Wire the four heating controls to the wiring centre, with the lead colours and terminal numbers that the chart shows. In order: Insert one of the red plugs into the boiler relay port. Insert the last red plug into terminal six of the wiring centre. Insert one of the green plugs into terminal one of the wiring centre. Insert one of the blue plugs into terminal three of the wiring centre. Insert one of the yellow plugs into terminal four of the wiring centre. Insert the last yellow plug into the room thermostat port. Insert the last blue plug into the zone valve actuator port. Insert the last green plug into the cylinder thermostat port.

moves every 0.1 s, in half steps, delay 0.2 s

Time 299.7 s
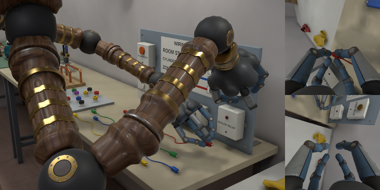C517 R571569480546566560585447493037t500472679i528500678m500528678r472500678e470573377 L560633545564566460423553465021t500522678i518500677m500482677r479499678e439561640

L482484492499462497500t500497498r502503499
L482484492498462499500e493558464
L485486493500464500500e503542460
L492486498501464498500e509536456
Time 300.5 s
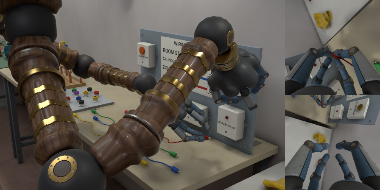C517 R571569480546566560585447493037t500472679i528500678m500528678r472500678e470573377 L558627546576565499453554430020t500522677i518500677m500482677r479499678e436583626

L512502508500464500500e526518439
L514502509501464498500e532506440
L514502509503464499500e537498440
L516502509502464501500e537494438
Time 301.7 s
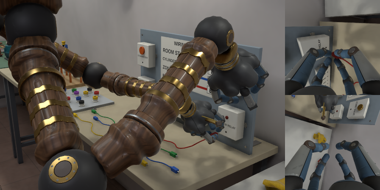C517 R571569480546566560585447493037t500472679i528500678m500528678r472500678e470573377 L569630555559565548509554416020t500522677i518500677m500482677r479499678e453584594

L499498502501500498500
hold
hold
hold
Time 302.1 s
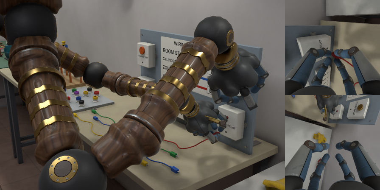C517 R571569480546566560585447493037t500472679i528500678m500528678r472500678e470573377 L570630556559565549510554416020t500522677i518500677m500482677r479499678e453584594

L505500504
L516502509500498500500
L520502514499498502500
L520500514
L516498512e512484492
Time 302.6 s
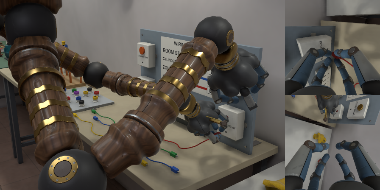C517 R571569480546566560585447493037t500472679i528500678m500528678r472500678e470573377 L573630557558565549510554416020t500522677i518500677m500482677r479499678e454582592

L511498509
L507498508
L506498507t500499500
hold
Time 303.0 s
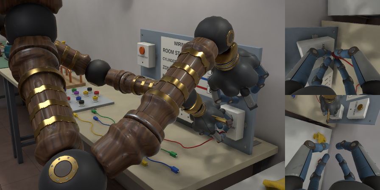C517 R571569480546566560585447493037t500472679i528500678m500528678r472500678e470573377 L577631559558565549510554416020t500522677i518500677m500482677r479499678e455580592

hold
hold
hold
hold
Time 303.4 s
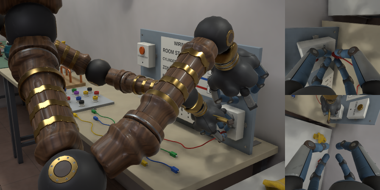C517 R571569480546566560585447493037t500472679i528500678m500528678r472500678e470573377 L578631560558565549510554416021t500523678i518500677m500482677r479500678e456580592

L499498502
L498496504
hold
hold
hold
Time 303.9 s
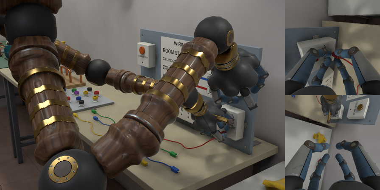C517 R571569480546566560585447493037t500472679i528500678m500528678r472500678e470573377 L578630560558565549510554416021t500523678i518500677m500482677r479500678e456580592

L499500502t500493497i494500497m500507497r510502496
L500500504501500498500t500486492i483500490m500517490r520502489
Lt500478487i473500482m500527482r531502480
L500498504t500479487i477500484m500522484r531504479
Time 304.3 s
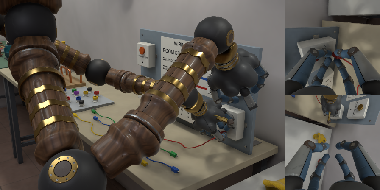C517 R571569480546566560585447493037t500472679i528500678m500528678r472500678e470573377 L578631560558565549510554416012t500520677i512500673m500489674r481498678e455580592

L502500505i482497487r530508480
L504502506
L505502509r529509480
L507502510m503519486
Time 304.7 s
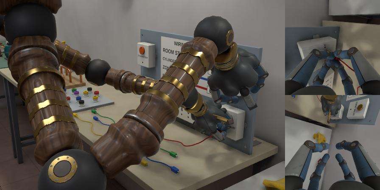C517 R571569480546566560585447493037t500472679i528500678m500528678r472500678e470573377 L578631561558565549510554416006t500518676i506503670m497492671r483496677e455580592

L508502510
L507502510r529510481
L505502509
hold
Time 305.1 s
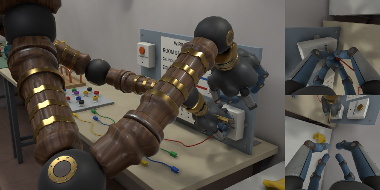C517 R571569480546566560585447493037t500472679i528500678m500528678r472500678e470573377 L579631561558565549510554416006t500518676i506504670m497492671r483496677e456580591

L504502511
L506502511r529511481
hold
hold
hold
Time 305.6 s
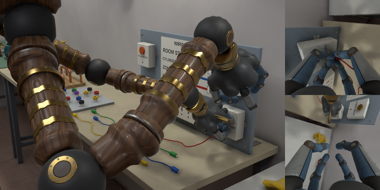C517 R571569480546566560585447493037t500472679i528500678m500528678r472500678e470573377 L579631561558565549510554416006t500519676i506504670m497493671r482497677e456580591

L500500504t500489494i491498495m502510494r515504492
L496498500t500499500i499500500m500501500r501500500
L494498499t500501500i501500500m500499500r499500500
L494498499t500502500i502500500m500498500r499501500
L490498498t500502499i502500499m500498499r499501499
L485498493t500502499i502500499m500497499r498501499
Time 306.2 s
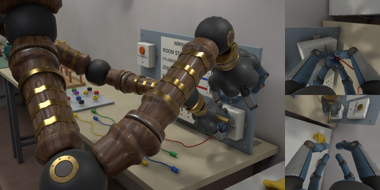C517 R571569480546566560585447493037t500472679i528500678m500528678r472500678e470573378 L579631561558565549510554416010t500520677i508504671m496491672r480495678e456580592

L481496489t500506500i511498503m501490503r493503500e500500500
L475492488t500508502i515497506m502486506r491504501e500500504
L460484495t500505502i515497507m503486506r493503502
R496498505 L446476508500500500500i510498505m502490505
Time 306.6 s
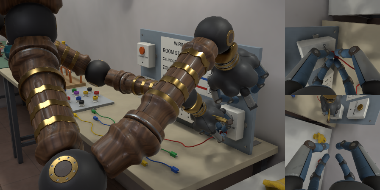C517 R571569480546566560585447493037t500472679i528500678m500528678r472500678e470573377 L576631559558565549510554416021t500525677i514503672m497485672r476498677e455581593

R485504522500498500500e510526520 L431470530i506499503r499500501
R476510542500496500500e518554541 L421464547
R468516565500492500500e526580567 L419464557502500501500i502499501m501498501e454520571
R464520578500490500500e531596591 L421464562502502501500e449516571
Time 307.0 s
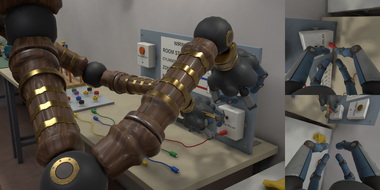C517 R569570483545566561585447494037t500472679i528500678m500528678r472500678e472579382 L564625563559565548510554416037t500529679i527501678m499473678r471500679e447587605

R458526586498488499500e528596601 L423466566502504501500e443516571
R456528590498486499500e522566581 L423466568499504502500i501500500e440514569
R454526591500486500500e520536551 L424466569499502502500e439512566
R455524589500484500500e522520539 L424464569502502501500e438508564
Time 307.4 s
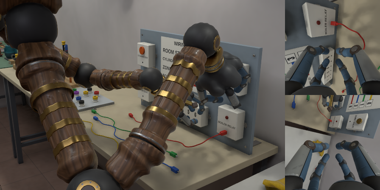C517 R561575501540565564585447501037t500472679i528500678m500528678r472500678e477597401 L547618576561564547507554416038t500529679i528500679m500472679r471500679e433591621

R455526589500482500500e523516537 L424466569502504501500e432506561
R456526590500482500500e524514538 L427466572501504503500e428504561
R455528592500482500500e526514539 L426468574499504502500e424502560
R454528591500480500500e528512539 L426468574500506500500e420498558
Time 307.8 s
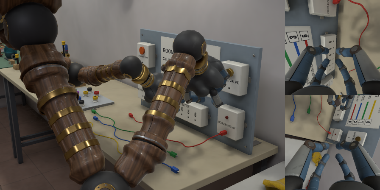C517 R552581520532566568584447512037t500472679i528500678m500528678r472500678e481601409 L531610590562565544504554416038t500529679i529500679m500472679r471500679e418593636

R455526589500480500500e527510541 L426466574502506501500e417494556
R455526587500480500500e528508544 L427466572502506501500e415492551
R456528590500480500500e529508547 L427468572499506502500e409490549
R456528590500480500500e531506547 L428468575499506502500e404486546
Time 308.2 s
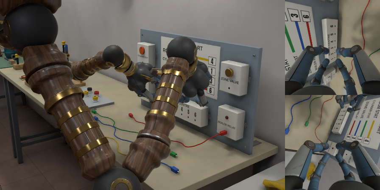C517 R542588541521566572581447524037t500472679i528500678m500528678r472500678e487604418 L515603606564564541500554416038t500529679i529500679m500472679r471500679e398592648

R456528590500478500500e530504549 L428468575500506500500e399482542
R456526590501478498500e529504551 L428468575500506500500e395480537
R455528589503480499500e531502552 L428468575499506502500e391478531
R455528587500480500500 L428468575499506502500e389476526
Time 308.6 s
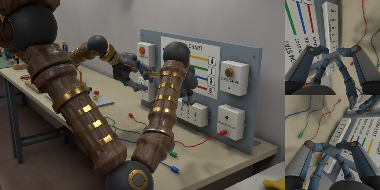C517 R533594561510566574576447537037t500472679i528500678m500528678r472500678e494605428 L500597622566565538495554416038t500529679i529500679m500472679r471500679e375589657

R458528586500480500500 L429468573500506500500e386472518
R457530588502480501500 L429468573500506500500e384470513
R457532588502482501500 L429470573500508500500e384468504
R457530588501482498500 L430470571500508500500e386466498
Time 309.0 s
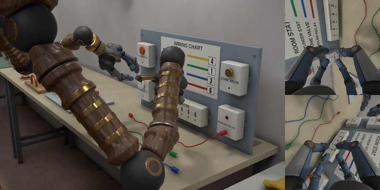C517 R523601580498566575570447549037t500472679i528500678m500528678r472500678e501604441 L485590638568565534491554416038t500529679i529500679m500472679r471500679e350583661

R458530586501482498500 L430470571499506502500e391462494
R461532585502482501500 L430470571500506500500e395460485
R461532585502482501500 L430470571500506500500
R461532585501484498500 L430470571500506500500
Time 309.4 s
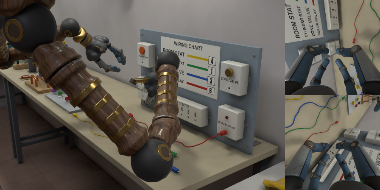C517 R513608600487566574562447558037t500472679i528500678m500528678r472500678e507602455 L469584654569565530486554417038t500529679i529500679m500472679r471500679e325575659

R461534585501486498500 L431470569500508500500e411460472
R460536583503486499500 L431470569500508500500e418454473
R461536579502488501500 L428472570500506500500e426456470
R466536574502490501500 L429472568500504500500
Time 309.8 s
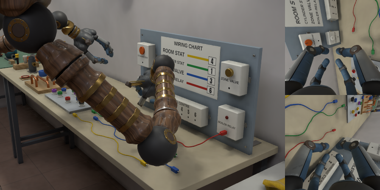C517 R504617620478566571554447566037t500472679i528500678m500528678r472500678e511600472 L454578670571565527482554418038t500529679i529500679m500472679r471500679e304566653

R473536564503492499500 L429472568502504501500
R477534549503494499500e498494547 L429472568502506501500
R485530533 L430474565
R492526518 L433478559500504500500e484520473
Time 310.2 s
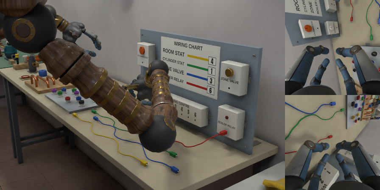C517 R496625636472566570548447570037t500472679i528500678m500528678r472500678e511599485 L438572686572565524478554419038t500529679i529500679m500472679r471500679e290559645

R495514506 L439482551e513564477
L448488540e526574481
R502498496 L458498525e527566484
L468502512e526554486
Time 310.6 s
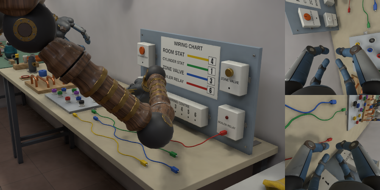C517 R494630640471566570548447570037t500472679i528500678m500528678r472500678e509599488 L424568698573565522476554419038t500529679i529500679m500472679r471500679e290568639

L483502503e519534493
L495500497
L500500496
hold
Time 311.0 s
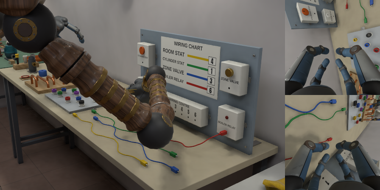C517 R494630640472565570548446570037t500472679i528500678m500528678r472500678e509599487 L418568702573565522476554419038t500529679i529500679m500472679r471500679e293576637

hold
hold
R502498496 L500498496
R503498495 L502496492
hold
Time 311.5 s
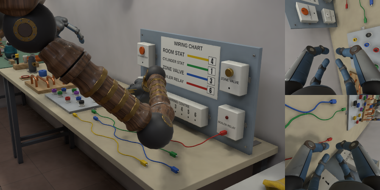C517 R495630640472566570548447570037t500472679i528500678m500528678r472500678e509599487 L418568702572565522476554419038t500529679i529500679m500472679r471500679e293576637

hold
hold
R492514516
R484532535
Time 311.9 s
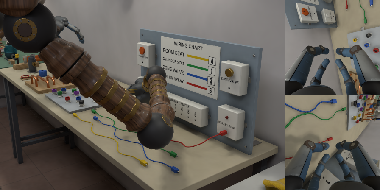C517 R495630640472565570548447569037t500472679i528500678m500528678r472500678e509599487 L419568701572565522476554419038t500529679i529500679m500472679r471500679e293576637

R478544547
R477548551
R478546547
R481540542e490494546
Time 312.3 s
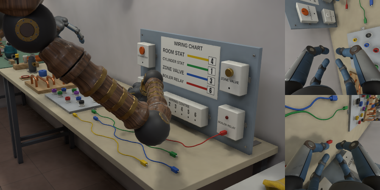C517 R491639650471566570548447570037t500472679i528500678m500528678r472500678e506600496 L419568701572565522476554419038t500529679i529500679m500472679r471500679e293576637

R486530531
R490520522
R491514514
R494508508t500503500i498500500m500498500r502500500
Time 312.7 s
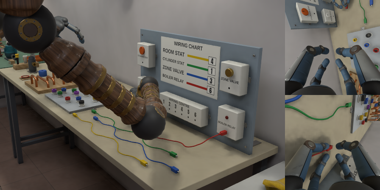C517 R488646658471566570548447570037t500472679i528500678m500528678r472500678e504599504 L419568701572565522476554419038t500529679i529500679m500472679r471500679e293576637

R499504502t500505500i493500500m500493500r507500500
Rt500505500i496500500m500496500r504500500
R500502496t500505500i495500500m500495500r504500500
R501502494t500504500i495500500m500495500r504500500
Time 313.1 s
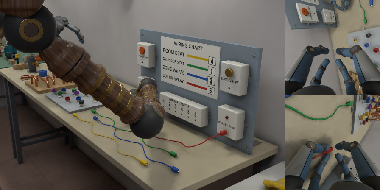C517 R487648659472566570548447570028t500476679i524500679m500524679r476500679e503599505 L419568701572565522476554419038t500529679i529500679m500472679r471500679e293576637

R501502494t500500499i499500500m500499500r501499500
R501502494t500501499i497500498m500497498r504498498
Rt500501499
R500498496t500503499i497500498m500497498r504497498
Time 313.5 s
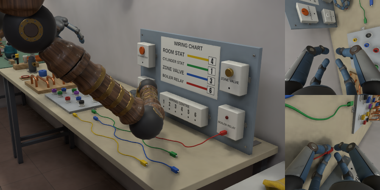C517 R487648658472565570548446569022t500479678i521500678m500521678r478502678e503600504 L419568701572565522476554419038t500529679i529500679m500472679r471500679e293576637

R501492498t500502500
R501482498
R499470497
R499462497
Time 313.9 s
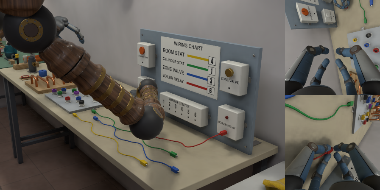C517 R487647658472565570548446569019t500479679i518500676m500518676r478502678e503600504 L419568701572565522476554419038t500529679i529500679m500472679r471500679e293576637

R499460497
R499464497
R499478497
hold
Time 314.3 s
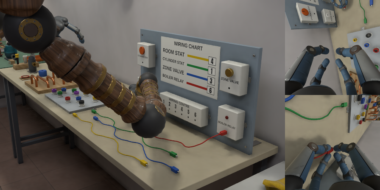C517 R487639658472566570548447569019t500479679i518500676m500518676r478502678e505598504 L419568701572565522476554419038t500529679i529500679m500472679r471500679e293576637

hold
R497486477500504500500e505500485
R499476455500510500500e505512460
R503472431500518500500
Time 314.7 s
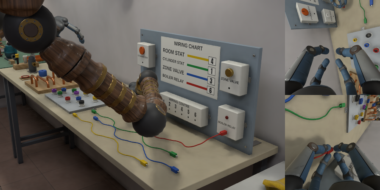C517 R487638657473566570549447569019t500479679i518500676m500518676r478502678e506598502 L419568701572565522476554419038t500529679i529500679m500472679r471500679e293576637

R508474416500528500500
R516476413500534500500
R519484416500536500500
R523488422500536500500e440552439
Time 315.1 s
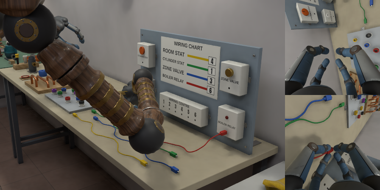C517 R490632640487565574561446558019t500479679i518500676m500518676r478502678e500608486 L419568701573565522476554419038t500529679i529500679m500472679r471500679e293576637

R523490427500536500500e438546449 L501500498
R526492430500538500500e431544459
R527494433500538500500
R527496436498536499500
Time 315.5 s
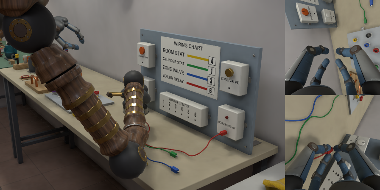C517 R496630624508565576575446539019t500479679i518500676m500518676r478502678e485620473 L419568701572565522476554419038t500529679i529500679m500472679r471500679e293576637

R529496436498536499500
R533498438498538499500e422530488
R535500439498538499500e426524492
R537500440498538499500e435520498
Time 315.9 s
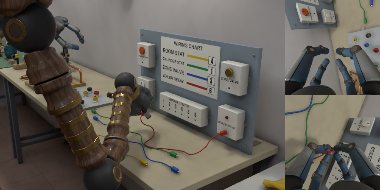C517 R503629611528564571582446517019t500479679i518500676m500518676r478502678e467628468 L419568701572565522476554419038t500529679i529500679m500472679r471500679e293576637

R540500441500538500500r503496499e445514499
R546502444500538500500e460510501
R552504445498538499500e469506505
R557506447498538499500e468506516
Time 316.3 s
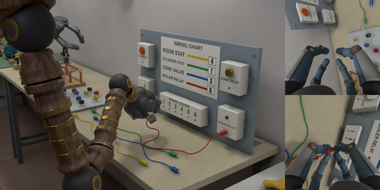C517 R513629598546564561584446493019t500479679i518500676m500518676r478501679e455631466 L419568701572565522476554419038t500529679i529500679m500472679r471500679e293576637

R563504454498538499500e462508531
R558506470500530500500e465506539
R550508483500522500500e505498522
R547508489498518499500e552490502
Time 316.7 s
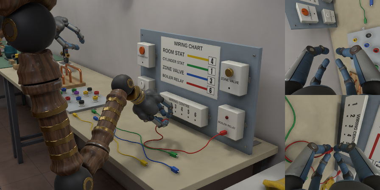C517 R527629589560564547580446472019t500479679i518500676m500518676r478501679e449632470 L419568701572565522476554419038t500529679i529500679m500472679r471500679e293576637

R549506494498516499500e572486498
R556504504500512500500e569484508
R556504513500508500500
R545504516501504498500
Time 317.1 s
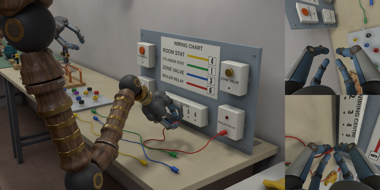C517 R538631588565565539576446463019t500479679i518500676m500518676r478501679e461629472 L419568701572565522476554419038t500529679i529500679m500472679r471500679e293576637

R531502514
R515500507
hold
hold
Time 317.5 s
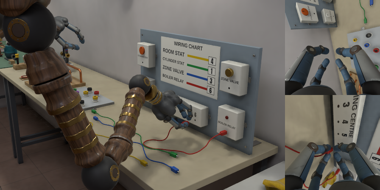C517 R546632592567564538574446461019t500479679i518500676m500518676r478500679e470626473 L419568701572565522476554419038t500529679i529500679m500472679r471500679e293576637

hold
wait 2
R499500497
hold
R497500497
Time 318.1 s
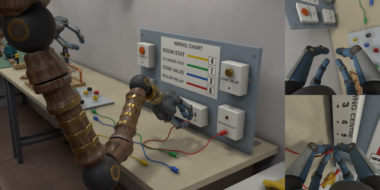C517 R546632592567564538574446461019t500479679i518500676m500518676r478500679e470627473 L419568701572565522476554419038t500529679i529500679m500472679r471500679e293576637

hold
hold
R507498503
R517498510
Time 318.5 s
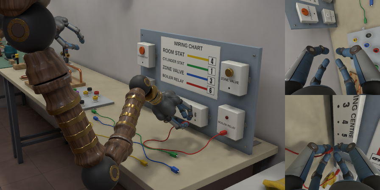C517 R546632592567564538574446461019t500479679i518500676m500518676r478500679e469627473 L419568701572565522476554419038t500529679i529500679m500472679r471500679e293576637

R522496515
R522496515
R517498510
R513496506e522490501
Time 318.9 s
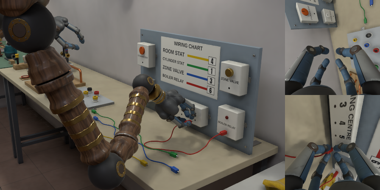C517 R550632595567564538574446461019t500479679i518500676m500518676r478500679e475624475 L419568701572565522476554419038t500529679i529500679m500472679r471500679e293576637

R509498504e518490499
R509498504e514492502
Re508496502
hold
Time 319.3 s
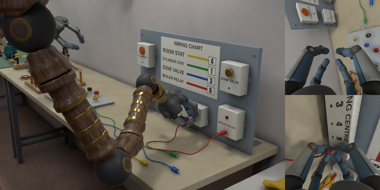C517 R552632597567564538575446461019t500479679i518500676m500518676r478500679e479622476 L419568701572565522476554419038t500529679i529500679m500472679r471500679e293576637

hold
hold
hold
hold
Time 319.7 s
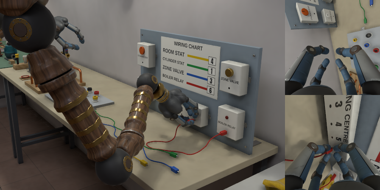C517 R553631597567564538575446461019t500479679i518500676m500518676r478500679e479622476 L419568701572565522476554419038t500529679i529500679m500472679r471500679e293576637

R503502497t500508496i493500497m500493497r512498494
R505502498t500516491i482500490m500482490r523499487
R505502498t500523485i473500481m500472481r533498478
R505502498t500522486i478500484r531494479
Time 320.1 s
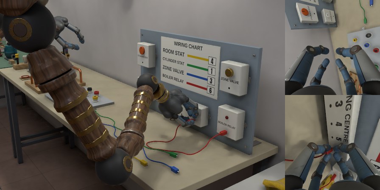C517 R553632597566564538575446461010t500482678i511500673m500511673r481503677e479622476 L419568701572565522476554419038t500529679i529500679m500472679r471500679e293576637

R507504499t500520487i483503487m502481486r527490481
R508504502i484503489r527489482
R510504502r527488482
R512506503
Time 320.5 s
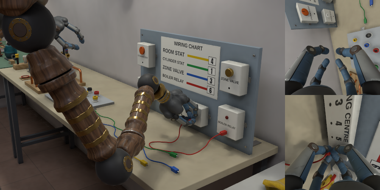C517 R554632597567564538575446461006t500483677i506497670m498509672r484506676e480622476 L419568701572565522476554419038t500529679i529500679m500472679r471500679e293576637

R514506502
R516506503
R515506505503500499500r528494481
hold
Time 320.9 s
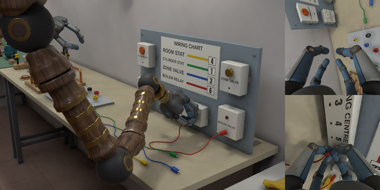C517 R554632597566564538575446462006t500483677i506497670m498509671r484506676e480622476 L418568701573565522476554419038t500529679i529500679m500472679r471500679e293576637

R516506503
hold
hold
hold
